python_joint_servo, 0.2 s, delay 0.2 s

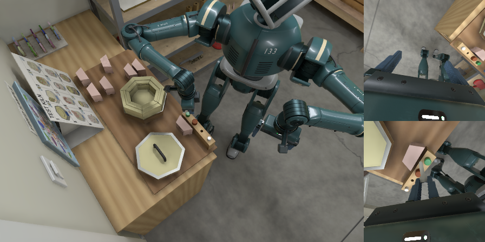R joints 87 50 -87 126 -85 83 -39, 340 -133 961, -8 17 -98, -91 -41 0, 16. L joints 105 53 -85 118 -74 100 -113, 380 201 1075, 0 0 -100, 0 -100 0, 110. Torso joints 395. Base. Camera 831 69 1872, -41 -21 -89, -48 88 2
right.servo_j([1.513, 0.879, -1.526, 2.201, -1.482, 1.442, -0.676])
right.gripper.move(0.016)
left.servo_j([1.828, 0.921, -1.486, 2.054, -1.294, 1.752, -1.976])
left.gripper.move(0.110)
torso.move(0.395)
base.move(0.000, 0.000, 0.000)

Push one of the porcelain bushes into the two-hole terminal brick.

right.servo_j([1.616, 0.726, -1.712, 2.355, -1.726, 1.763, -0.323])
right.gripper.move(0.008)
left.servo_j([1.828, 0.921, -1.486, 2.055, -1.295, 1.751, -1.976])
